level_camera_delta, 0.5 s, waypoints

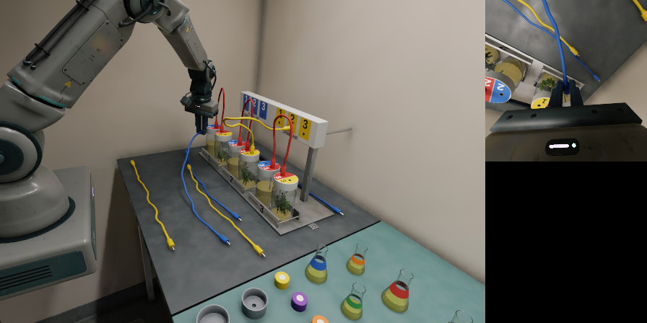R -133 331 937, -3 98 18, -92 -10 37, 12. Base. Camera 495, 3 43 90, 100 -6 0

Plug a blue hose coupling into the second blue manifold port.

R630410506498567494488 B500500500
